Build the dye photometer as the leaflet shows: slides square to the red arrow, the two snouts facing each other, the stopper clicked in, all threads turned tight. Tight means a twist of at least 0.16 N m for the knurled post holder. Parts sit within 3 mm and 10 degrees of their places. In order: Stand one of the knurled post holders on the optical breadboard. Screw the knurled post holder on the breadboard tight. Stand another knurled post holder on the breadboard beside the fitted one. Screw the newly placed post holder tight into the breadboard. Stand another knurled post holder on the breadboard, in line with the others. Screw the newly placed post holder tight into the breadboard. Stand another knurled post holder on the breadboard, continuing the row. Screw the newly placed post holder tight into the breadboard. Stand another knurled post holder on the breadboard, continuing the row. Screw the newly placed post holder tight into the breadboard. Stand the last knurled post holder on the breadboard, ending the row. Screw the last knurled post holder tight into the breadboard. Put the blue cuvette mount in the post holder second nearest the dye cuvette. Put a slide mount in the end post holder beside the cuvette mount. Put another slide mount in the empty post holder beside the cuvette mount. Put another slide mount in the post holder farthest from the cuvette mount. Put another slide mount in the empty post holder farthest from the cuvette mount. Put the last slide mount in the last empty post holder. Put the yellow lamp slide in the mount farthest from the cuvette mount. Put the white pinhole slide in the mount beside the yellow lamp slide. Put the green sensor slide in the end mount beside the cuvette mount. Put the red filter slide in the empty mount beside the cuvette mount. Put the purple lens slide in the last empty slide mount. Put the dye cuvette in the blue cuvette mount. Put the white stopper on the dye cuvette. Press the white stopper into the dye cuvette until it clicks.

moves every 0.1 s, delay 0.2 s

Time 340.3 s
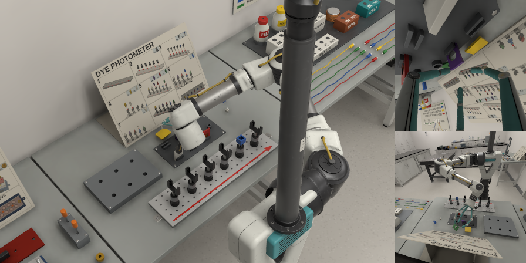C548 R484832566484558580437432537059t500465699i532518700m469518700e570752540

R494489499481536540500t500502500i498499500m502499500
R494492498481538540500t500504499i495497499m506497499
R494494499482540540500t500498501i502501501m498501501
R495496498482541539500
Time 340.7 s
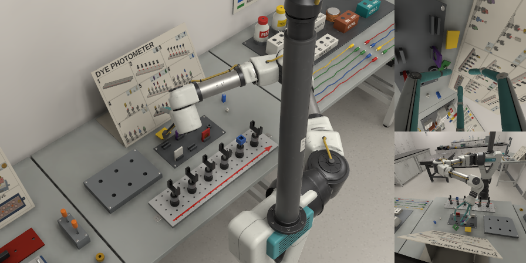C548 R482827565486567573487426566050t500468699i527516699m473516699e574757541

R495497499482542537500
R495498499482543536500
R494499498482545534500
R494500498483546533500
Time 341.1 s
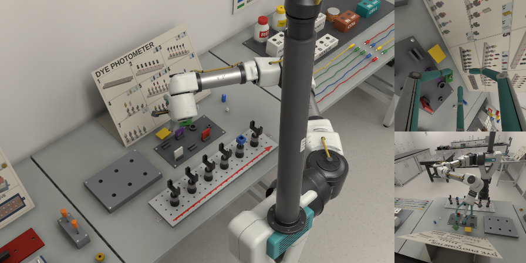C548 R481827565488576564546448572054t500466700i529517699m472516699e575763542

R494499498483547531500
R494500498484548530500
R494500499484549528500
R494501499484551527500
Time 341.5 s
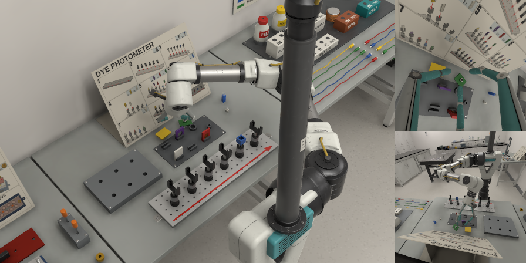C548 R479828564490584553589484543054t500466700i529517699m472516699e574768541

R494500499484552525500
R494501498484552523500
R494501498485553522500
R494501499485554520500
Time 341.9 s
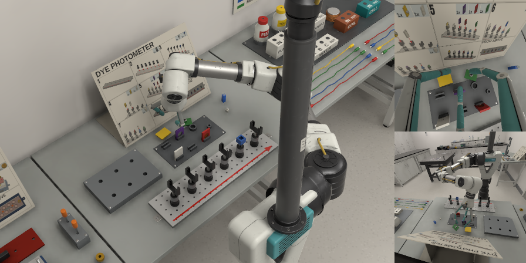C548 R477829563492590542598514489054t500466700i529517699m472516699e571774541

R494502499486555518500
R494501499486555516500
R494502498486555515500
R494502498486556513500
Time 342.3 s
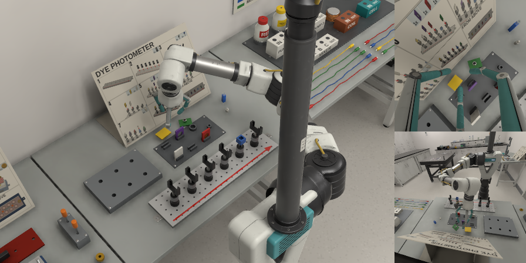C548 R476830562494595531570526434054t500466700i529517699m472516699e568778540

R495502499487557511500
R494503499487557509500
R494502499487557507500
R494503498488558506500
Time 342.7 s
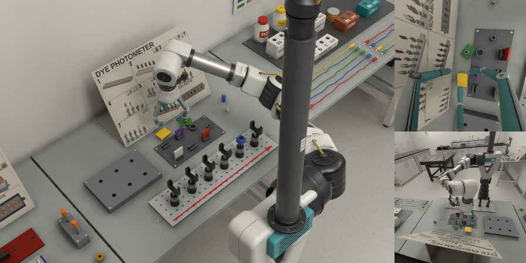C548 R474831562497598518515519403054t500466700i529517699m472516699e563781538

R495505498488557504500e486498497
R495509498489553502500e488498497
R496512499491547501500
R497511499494533500500
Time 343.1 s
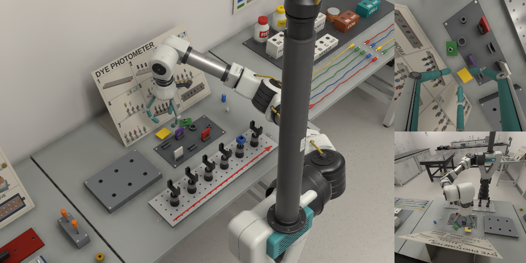C548 R472833561499600506455505411054t500466700i529517699m472516699e558782537

hold
hold
hold
hold
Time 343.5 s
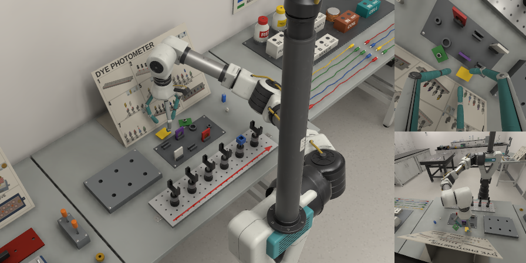C548 R472837560500600500432500427054t500466700i529517699m472516699e556783536

hold
R500508499
R500517498500499500500
R500523498
R500523498
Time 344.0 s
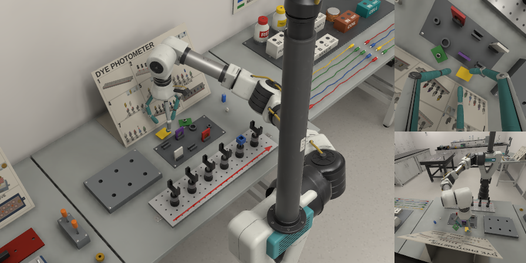C548 R471839560500600500432500427054t500466700i529517699m472516699e556784536

R500521498
R500518498
R500512499
R500506499500500500500
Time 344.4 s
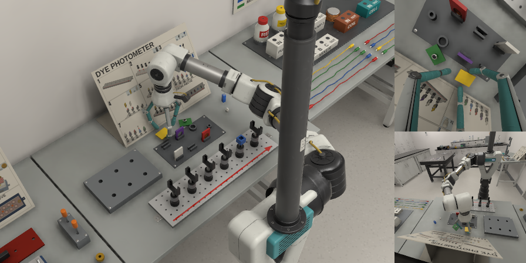C548 R471846560500600500432500427054t500466700i529517699m472516699e557787535

hold
hold
hold
Ri498498501m502498501
Ri497498500m503498500
